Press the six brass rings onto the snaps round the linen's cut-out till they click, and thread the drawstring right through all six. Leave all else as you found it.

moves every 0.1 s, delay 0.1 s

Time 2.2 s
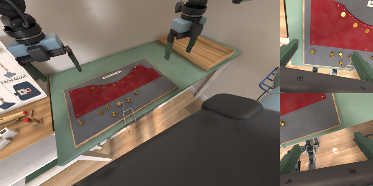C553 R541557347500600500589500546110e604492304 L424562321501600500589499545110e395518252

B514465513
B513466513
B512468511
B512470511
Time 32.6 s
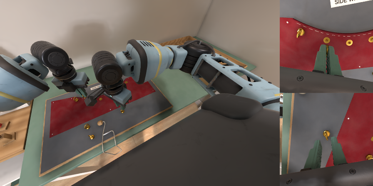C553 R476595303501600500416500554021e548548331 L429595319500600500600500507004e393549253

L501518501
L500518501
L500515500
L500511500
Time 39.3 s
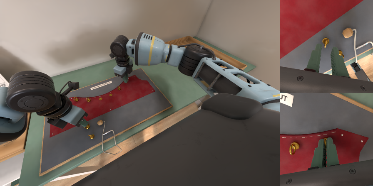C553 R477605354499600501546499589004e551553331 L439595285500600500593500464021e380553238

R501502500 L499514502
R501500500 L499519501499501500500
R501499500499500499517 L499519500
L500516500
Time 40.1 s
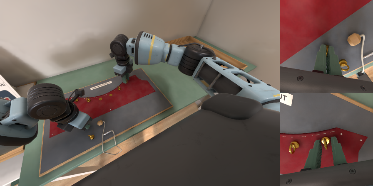C553 R477604354501600500546500589021e551552331 L439605285500600500593500463004e381558235

R502470495500495500500
R511474480500487500500e517488503 L500501500
R521486462500479500500e530494503 L500498500
R528495451500475500500e535499502 L500486500500499500500
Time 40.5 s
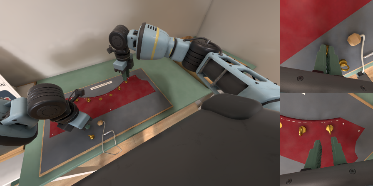C553 R480595348500600500533500594021e554548331 L439605285500600500593500463004e381558235

R531499445499473500500 L501474503500496500500
R531501443499472499500 L502473516499488500500
R531502444499472499500 L504479531499480500500e514486524
R530503446499473500500 L506489544500475500500
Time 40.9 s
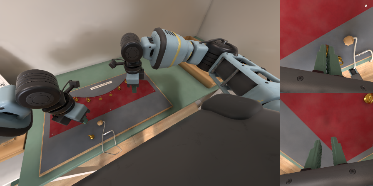C553 R493593324500600501494499600021e568548331 L439596289501600500597499475004e382554238

R528502449499475500500 L507497550500474500500
R524502456499478499500e510501498 L506501551500475500500
R520502464499482499500e507499499 L506502549501476501500
R512501478499489500500 L505502543501479501500
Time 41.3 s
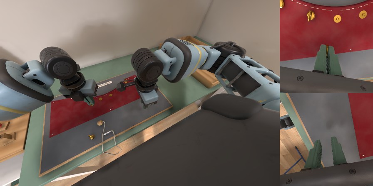C553 R504594304500600501459500591021e576550330 L442594311500600499599500513004e392551251

L504502535501483500500
L502501521501490500500
L501501507
hold
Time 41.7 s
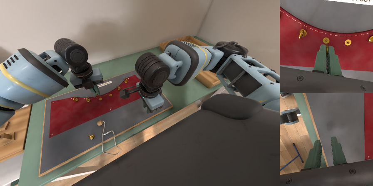C553 R506594300500600500454500589021e577549330 L444595322500600499594500533004e402550259

hold
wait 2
L500500499
L500500498
hold
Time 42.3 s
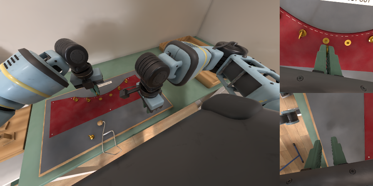C553 R506594300500600500454500589021e577549330 L444595322500600500594500533004e402550260

hold
hold
L500506501
L500512501
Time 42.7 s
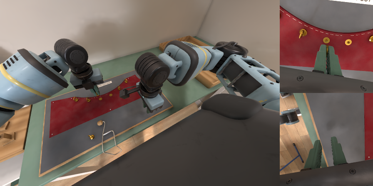C553 R506594300500600500454500589021e577549330 L444595322500600500594500533004e402550259

L500516501
L500517501
L500516501
L500512501501500500500
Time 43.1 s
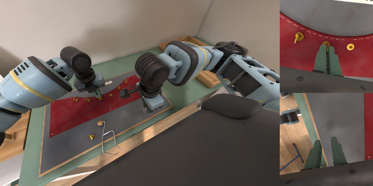C553 R506594300500600500454500589021e577549330 L444602322500600499594500533004e403554259

L500509500
L499508499
L500509500
L500513500e500503499
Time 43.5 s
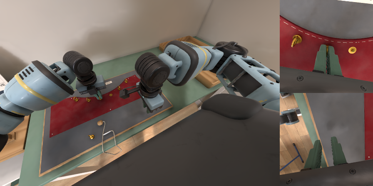C553 R506594300500600500454500589021e577549330 L444605323500600501594500533004e402556259

L500516500
L500518500
hold
hold
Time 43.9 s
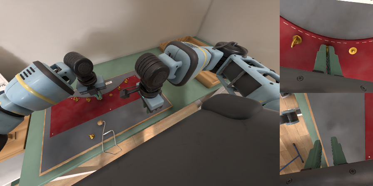C553 R506594300500600500454500589021e577550331 L443605323499600501594500533004e402555259

L500509500
L500502500
L500500500
L501499500499500500517
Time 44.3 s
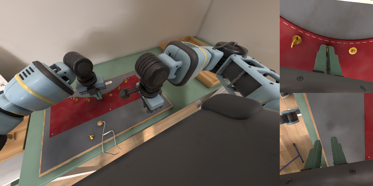C553 R506594300500600500454500589021e577550330 L444605323500600501594500533004e402555258

L501498500
hold
hold
hold
L500499500
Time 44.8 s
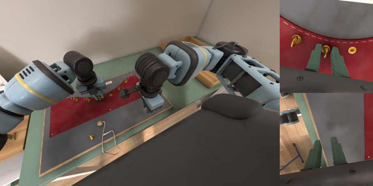C553 R506594300500600500454500589021e577549330 L444605323500600500594500533021e403555259

L500496500
L500483500500498500500
L500472496500495500500
L501474483500486500500
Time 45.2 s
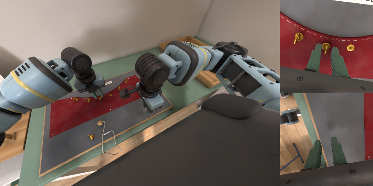C553 R506594300500600500454500589021e577549330 L444600322500600500594500535021e403554259

L502484467500477499500e480498485
L503493456500472499500e474497479
L503500450500470500500e473496477
L504503447499468500500e475500476
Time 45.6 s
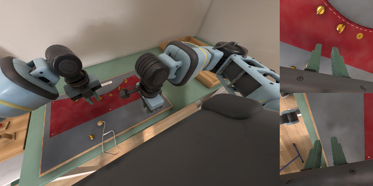C553 R506594300500600500454500589021e577550330 L445594308500600501576500565021e395551254

L504503447499468499500
L504502450500470499500
L503503453499472500500e483495480
L503502458499475500500e485490483
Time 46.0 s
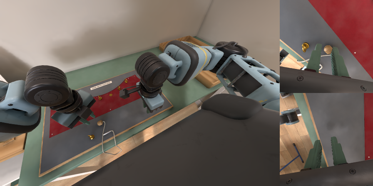C553 R506594300500600500454500589021e577549330 L446594285500600501540499592021e385553243

L503501466499480499500e488496485
L502502480499488499500
hold
hold
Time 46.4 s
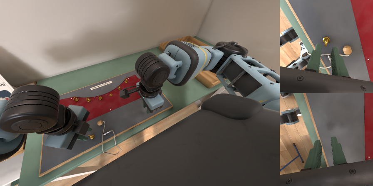C553 R506594300500600500454500589021e577549330 L447595274500600500516500599021e381550238

hold
L500506500
L499513500500501500500
L499518501
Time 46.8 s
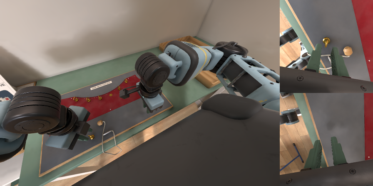C553 R506594300500600500454500589021e577549330 L447597274500600500517500599021e381551238

L499519501
L500516500
L500512500500500500479
L500507500
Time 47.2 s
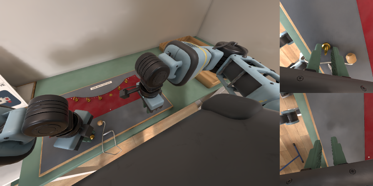C553 R506594300500600500454500589021e577549330 L447604274500600500517500599020e381555236

L500503500
hold
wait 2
L500497500
L500484500500502500500
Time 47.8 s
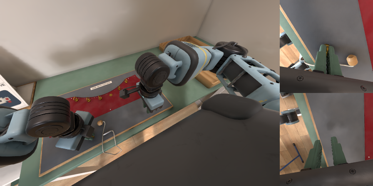C553 R506594300500600500454500589021e577549330 L447605274500600500517500599004e381556236

L500472503500504500500
L503473518500510500500
L507481536500517500500
L509490550500521501500e521489530
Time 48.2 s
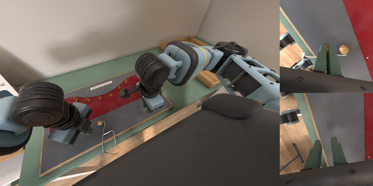C553 R506594300500600500454500589021e577549330 L448595279500600500528500596004e382552239

L510498557500522501500e526491532
L510501560501523500500e530493532
L510501559501523500500
L510501557501522500500
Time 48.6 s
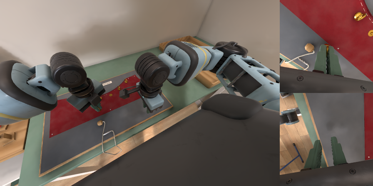C553 R506594300500600500454500589021e577549330 L452594304500600499558501581004e393548253

L510501553501520500500
L508501547501517500500
L506501538501514501500
L503501522501509501500
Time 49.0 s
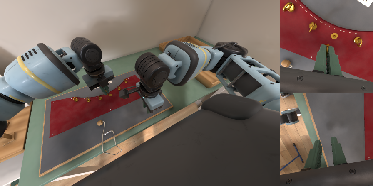C553 R506594300500600500454500589021e577549330 L456594325500600499579500562004e408546264

hold
hold
hold
L500507501
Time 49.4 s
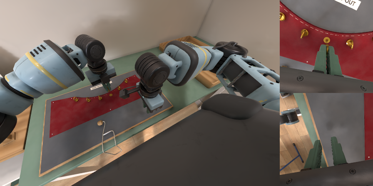C553 R506594300500600500454500589021e577549330 L457594329500600500582500558004e413545267

L500514501
L500518501
L500518501
L500516500e500506499
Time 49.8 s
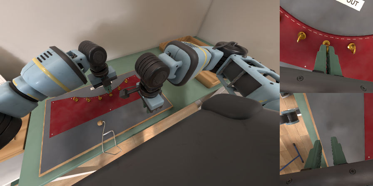C553 R506594300500600500454500589021e577549330 L457600329500600500582501558004e414548266

L500512500e499502499
L500508500
L500507500
L500510500
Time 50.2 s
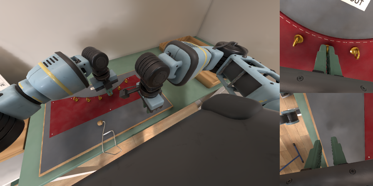C553 R506594300500600500454500589021e577549330 L457604329500600500582500558004e414549266

L500514500
L500517500
L500519501
hold
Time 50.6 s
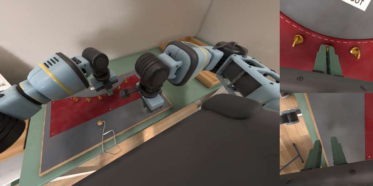C553 R506594300500600500454500589021e577550331 L457605330500600500582500558004e414550267

L500518501500500499500
hold
hold
L500510501
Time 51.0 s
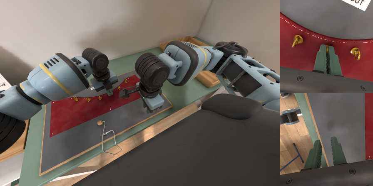C553 R506594300500600500454500589021e577550331 L456605330500600501582500558004e414550267

L500502500
L500500501
L500500501500500500517
L500499501
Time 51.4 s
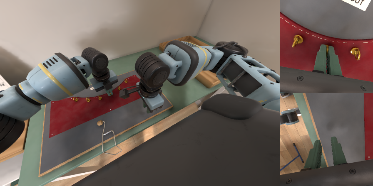C553 R506594300500600500454500589021e577549330 L457605329500600500582500558004e413550266

hold
L500498501
L500494501
L499481500500501500500
L497470497500504500500
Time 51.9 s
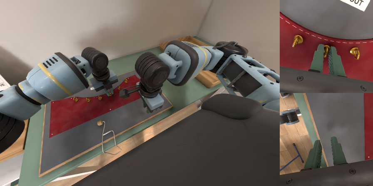C553 R506594300500600500454500589021e577549330 L457604329500600500582500558019e413550266

L483472487500512500500
L468482475499520500500e464489480
L455490467499525500500
R497500498 L452495465500527500500
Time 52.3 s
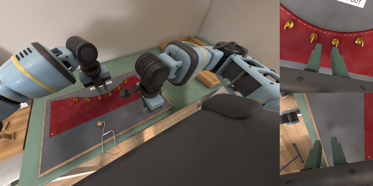C553 R506594300500600500454500589021e577549330 L449593324500600500590500543021e404544262

R484502492 L451497464500527500500
R468504484 L451497463499527500500
R455505478 L452498464499525500500e466496459
R449505474 L456498467499524500500e470495458
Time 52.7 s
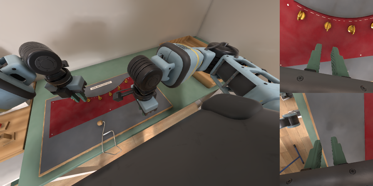C553 R499595296500600500454500589021e568551331 L428591308500600501600500503021e385544245

R447505473501500500500 L462498471499521501500e477497463
R448505473 L469498477499517501500e484498471
R454504476 L482499487500510500500
R462504480
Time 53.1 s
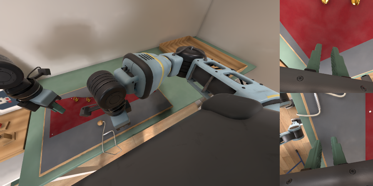C553 R476597285501600501454500589021e540553328 L411590296500600500596500472021e375543229

R479502489
R493501497
hold
hold
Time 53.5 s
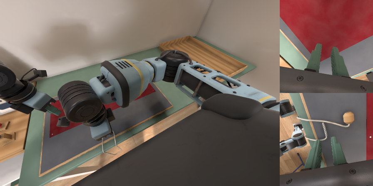C553 R466598280501600501454500589021e528553324 L410590294500600500595500469021e374543227

R501506500
R501512500
R501516501
R501517501
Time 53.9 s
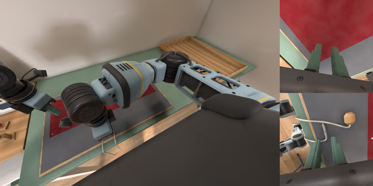C553 R466601280500600500454500589021e529555324 L410590294500600500595500469021e374543228

R501514500
R500508500
R500504500
R500503500500500500479
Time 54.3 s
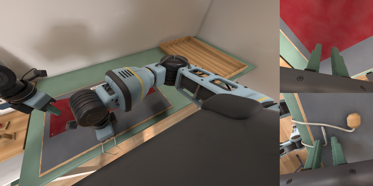C553 R466606280500600500454500589021e530558324 L410590294500600500595500469021e374543228

hold
hold
hold
hold
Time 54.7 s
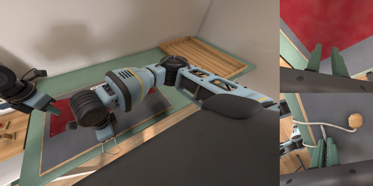C553 R466607279500600500454500589005e530558324 L410590295500600500595500469021e374543228

hold
hold
hold
R500501503
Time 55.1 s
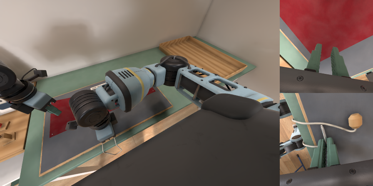C553 R466607279500600500454500589005e530558324 L410590295500600500595500469021e374543228

R500499503
R500495503
R503487508500499500500
R506480516500497500500
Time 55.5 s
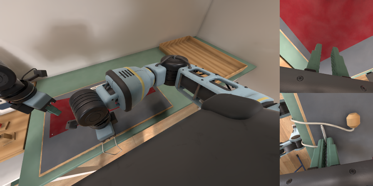C553 R466606280500600500454500589005e530558324 L410590294500600500595500469021e374543227

R511483528500495500500e521485511
R515491537500492500500e529488512 L502500502500500500511
R517496544499490500500e534492511 L512501510502501499500
R518498548499490500500 L523501519505502498500
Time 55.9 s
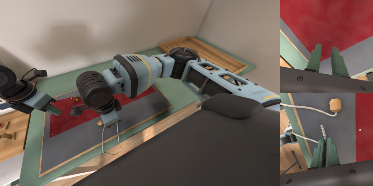C553 R471599291500600500447500585005e539552328 L410590295500600500595500469026e374543228

R519499551500489500500 L532501526507502497500
R520500552501488500500 L536502529508502497500
R521499555500488500500 L541502532509503496500
R521499555500488500500 L544502535510503496500e520504528
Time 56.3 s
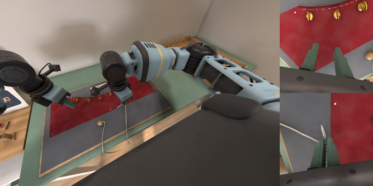C553 R479599313501600500434500575005e554550331 L423591305504599509594499467032e379545236

R521499553500488501500 L545502537511503496500e522503528
R520499553501488501500 L547501538511503496500e524506527
R515500552501489500500 L547501538511503495500e526509526
R509501551500489500500 L548502538511503495500e528509525
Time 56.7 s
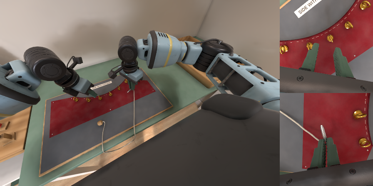C553 R488598337500600500422500562005e566548331 L442592321511597524593499462032e389547248

R497502547500489500500 L546502538511503496500e529507524
R486502541501491501500 L543504536511503496500e529508521
R480503533501494500500 L537511533510503496500e527512517
R479503525501496500500 L531517531509503496500e525514513
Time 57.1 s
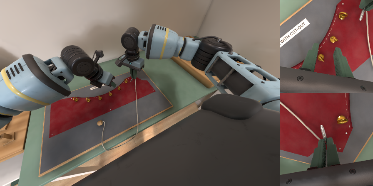C553 R488599357500600499413501550005e561547332 L463593337518591538591499458032e402551259

R485503513 L522521526508502497500
L515522520507502497500
L507515511
L502505504502500500500
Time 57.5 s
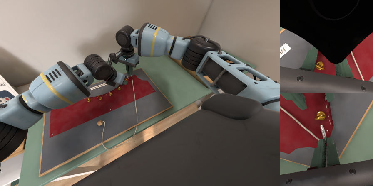C553 R483600364501600500411501546005e553547331 L473601348525585547589500454032e411557263

hold
hold
hold
hold
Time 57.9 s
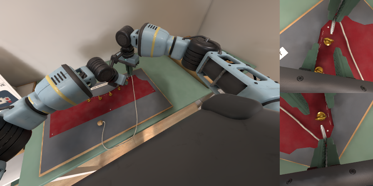C553 R483600364501600500411500546005e553547331 L474603349525584549589500454032e412558264

R499503499
R498505498
R497506497 L500501500
R496506495499500501500 L500501501
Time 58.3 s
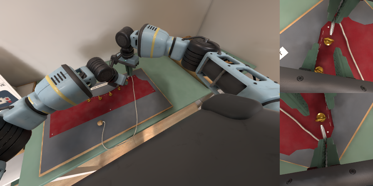C553 R482601364501600500411500547005e553547331 L474603349525584549589500454032e412558263

R495506492494500503500 L501502502
R495505490489500506500 L501502502500500500492
R495504489484500509500 L501503502
R494503489482500510500 L502503503
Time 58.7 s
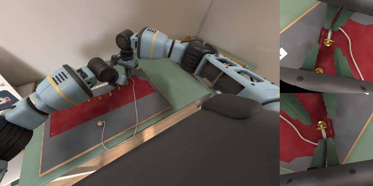C553 R480604361496600492411500547005e552550331 L474603350525584549589500455029e413558264

R495501491484500509500 L502503503
R497500494488500507500
R498499497493500504500
R499500499 L501500500
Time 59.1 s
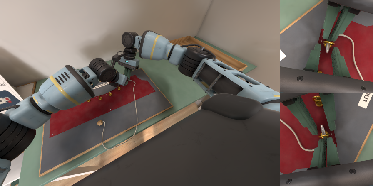C553 R478604357483594469412500547005e552554330 L475604351524584549589500455024e414559264

hold
hold
L500500500500500500476
hold
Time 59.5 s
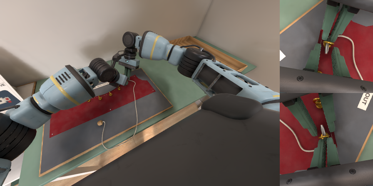C553 R478604356482593467412500547005e551554330 L475605351524584549589500455024e414559264

hold
hold
R500500500500500500527
hold
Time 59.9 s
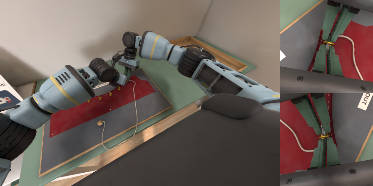C553 R478604356482593467411500547005e552554330 L475605351525584549589500455005e414559264

L499499498
R500498500499500500500 L498498496
R499496498 L496497494
R497493495497501501500e502496500 L495496492500501500500
